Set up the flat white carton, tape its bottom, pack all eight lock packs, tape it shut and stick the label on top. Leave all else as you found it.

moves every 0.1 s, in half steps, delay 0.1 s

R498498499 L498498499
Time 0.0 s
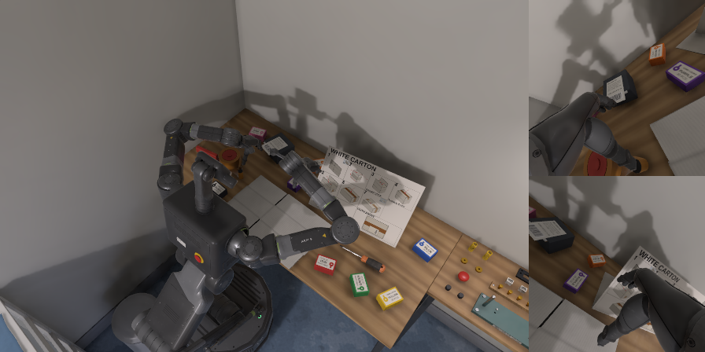C552 R528815495500600500566500575096t515488623i521606624m504606625r487607622l472604602e557789415 L473836546500600500434500425096t515512623i521394624m504394625r487393622l472396602e388809561

R498492499 L498492499
R498480496e497492500 L498480496e503502495
R496464495501500498500e494480498 L498464496501500498500e507496490
R496450495e490468497 L498450496e505486486
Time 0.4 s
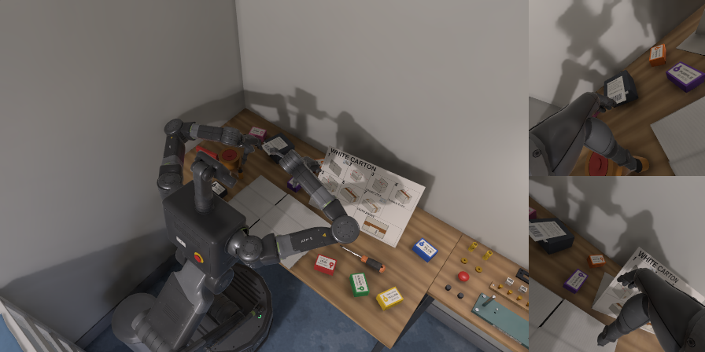C552 R528811495500600500566500575096t515488623i521606624m504606625r487607622l472604602e556787415 L473833546500600500434500425096t515512623i521394624m504394625r487393622l472396602e389809560

R498442496e490458497 L497442498e505476486
R498440499e488456496 L498440499e505470486
R498448499e491458496 L500450500e502470487
R500452500e491458496 L501452498e502468487
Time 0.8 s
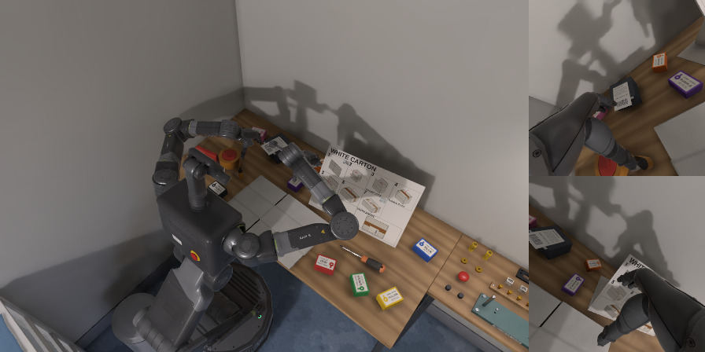C552 R528802495500600500566500575096t515488623i521606624m504606625r487607622l472604602e554781414 L473823546500600500434500425096t515512623i521394624m504394625r487393622l472396602e389805559

R500452500e490456493 L500452497e502466487
R498454499e492456494 L498452499e501464488
R498458499e492460494 L498456499e500468490
R498460499e493462495 L498458499e503470490
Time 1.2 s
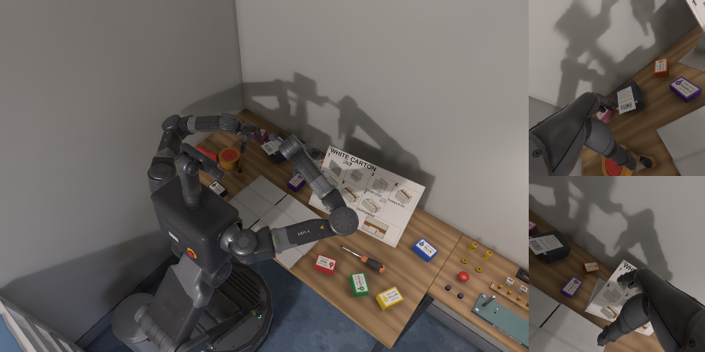C552 R528792495500600500566500575096t515488623i521606624m504606625r487607622l472604602e552770413 L473813546500600500434500425096t515512623i521394624m504394625r487393622l472396602e390797556

R500458500e493462495 L500460500e503472490
R500460500e493462495 L500460500e503472490
R500460500e495464497 L498460499e503474490
R500458497e495462497 L498458499e505476489
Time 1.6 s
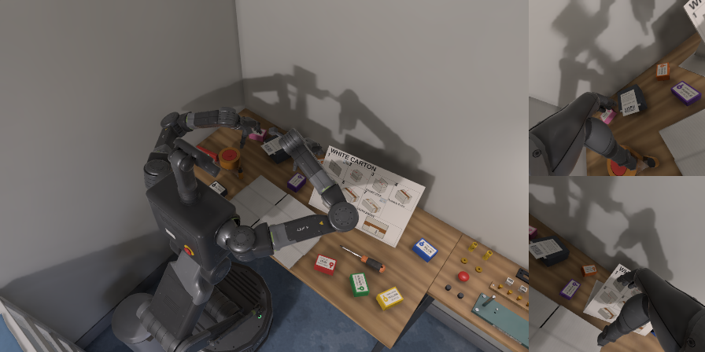C552 R528785495500600500566500575096t515488623i521606624m504606625r487607622l472604602e551763413 L473806546500600500434500425096t515512623i521394624m504394625r487393622l472396602e390791554

R498462499e495464497 L500464500500500500500e505480489
R498476499e498472496 L501476498e504488488
R500490500499500502500 L500490497e504500491
Le503506495
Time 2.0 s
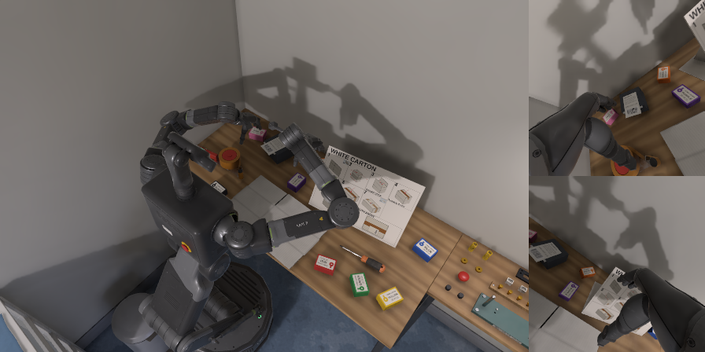C552 R528780495500600500566500575096t515488623i521606624m504606625r487607622l472604602e550757412 L473801546500600500434500425096t515512623i521394624m504394625r487393622l472396602e391789552

hold
hold
hold
hold
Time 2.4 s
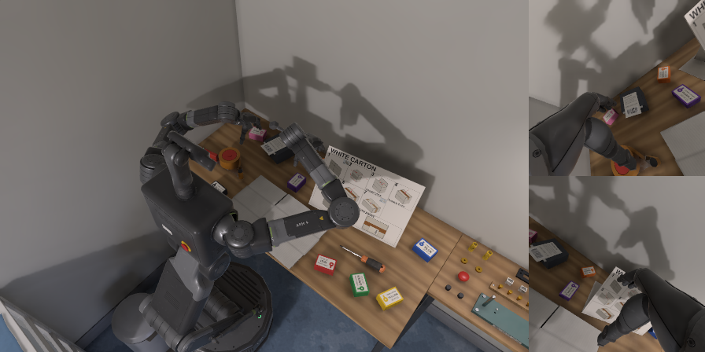C552 R528780495499600499566501575096t515488623i521606624m504606625r487607622l472604602e550758412 L473801546500600500434500425096t515512623i521394624m504394625r487393622l472396602e391790551

B497496498
B489488493
B479476486
B470466480
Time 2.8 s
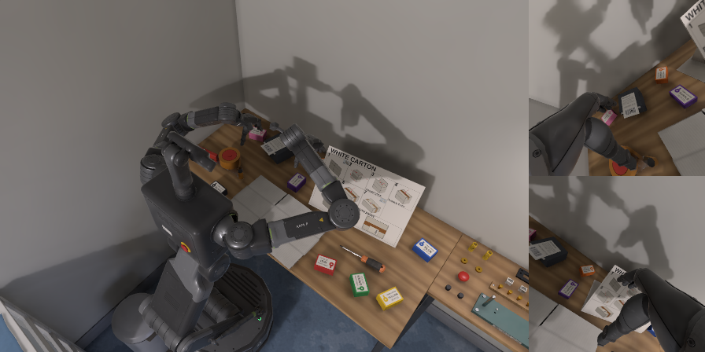C552 R530780489500600499568501574096t515488623i521606624m504606625r487607622l472604602e551758403 L476802541500600499432499426096t515512623i521394624m504394625r487393622l472396602e394789546

B463458476
L503494490 B459454474
B458454474
B461457475
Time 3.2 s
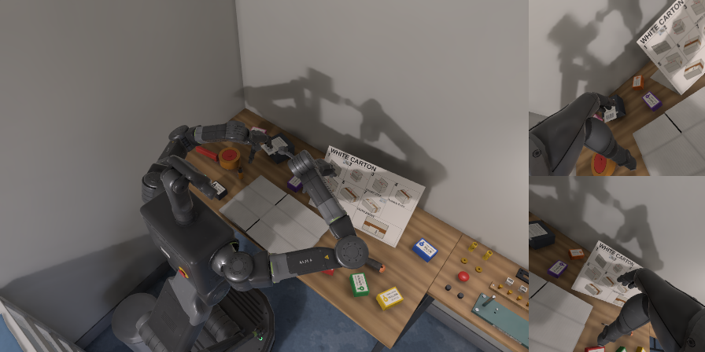C552 R537780454499600500573500569096t515488623i521606624m504606625r487607622l472604602e551758370 L487801509500600500427500432096t515512623i521394624m504394625r487393622l472396602e405789524

B466462478
B473470482
B482480488
B492491495
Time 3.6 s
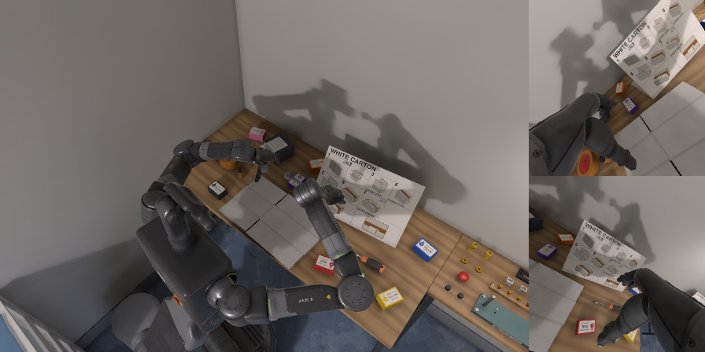C552 R539780430499600500576500565096t515488623i521606624m504606625r487607622l472604602e549758347 L492801488500600500424500436096t515512623i521394624m504394625r487393622l472396602e412790507

B491493497
B481487495
B467478490
B459473488
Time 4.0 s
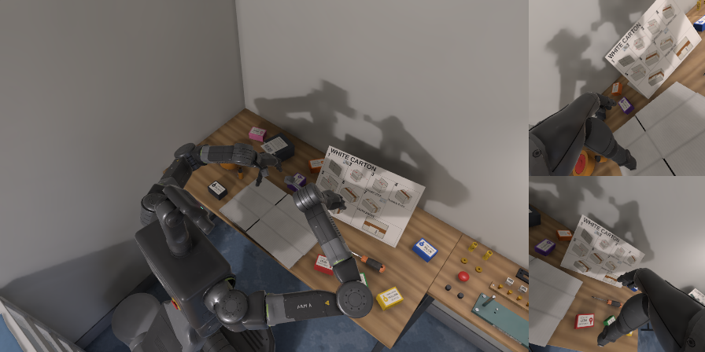C552 R538781424499600498577502563096t515488623i521606624m504606625r487607622l472604602e546758335 L492803483500600499423499437096t515512623i521394624m504394625r487393622l472396602e411790498

B457472487
B462475489
B475483493
B490493497
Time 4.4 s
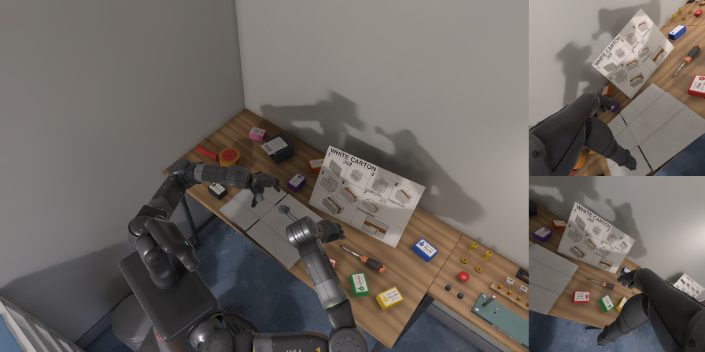C552 R533779397500600501579500561096t515488623i521606624m504606625r487607622l472604602e539758314 L489800457500600501421501439096t515512623i521394624m504394625r487393622l472396602e410790481

hold
hold
hold
hold
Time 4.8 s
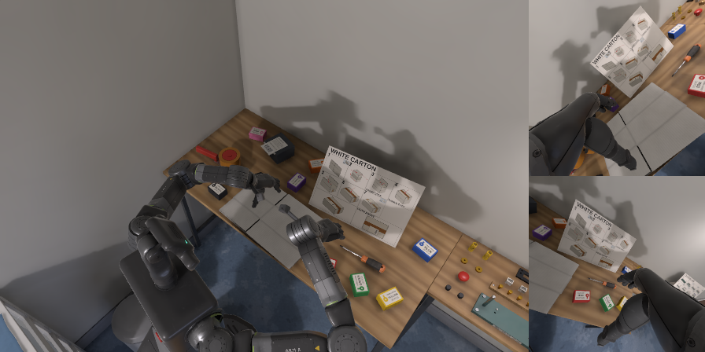C552 R534780401499600499579501561096t515488623i521606624m504606625r487607622l472604602e539758315 L490802462500600499421500439096t515512623i521394624m504394625r487393622l472396602e409790481

hold
hold
hold
hold
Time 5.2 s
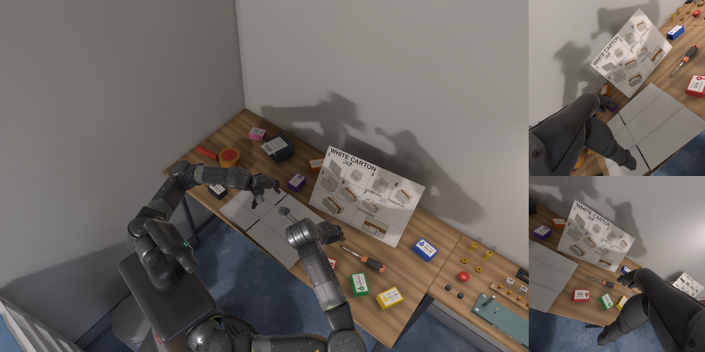C552 R533780399499600500579501561096t515488623i521606624m504606625r487607622l472604602e539758314 L489801460500600500421500439096t515512623i521394624m504394625r487393622l472396602e410790481

hold
hold
Lt501500500i500499500
Lt520488503i501493497m500496500r500499500
